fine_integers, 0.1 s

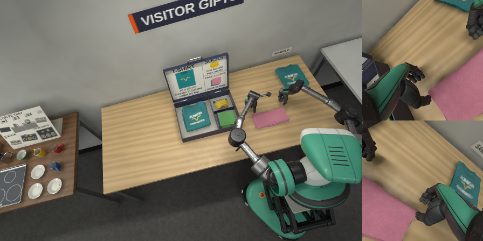R 608 -123 862, -39 9 -92, 92 1 -39, 29, tips 15 25 125, 21 69 125, 4 69 125, -13 69 122, -28 71 109. L 620 94 863, -38 -3 -92, -91 17 37, 50, tips 15 -14 124, 21 -79 125, 4 -79 125, -12 -80 122, -28 -81 110. Base. Camera -97 583 2270, 48 4 -87, -21 -96 -16
60799,-12340,86232,-19710,-19587,3023,2854,1483,2515,12450,2050,6881,12509,420,6856,12473,-1275,6867,12179,-2787,7066,10892,61980,9375,86294,18128,-21417,-3314,4999,1469,-1421,12419,2069,-7898,12523,378,-7941,12535,-1232,-7957,12182,-2767,-8133,10952,0,0,0

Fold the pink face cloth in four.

60580,-12866,86945,-19603,-20349,2644,2843,1478,2527,12450,2083,6951,12567,420,6842,12492,-1279,6928,12144,-2781,7073,10889,61914,9352,87112,17586,-22412,-2897,4998,1478,-1397,12419,2064,-7831,12521,382,-7948,12531,-1227,-7943,12185,-2763,-8069,10949,3,-1,0
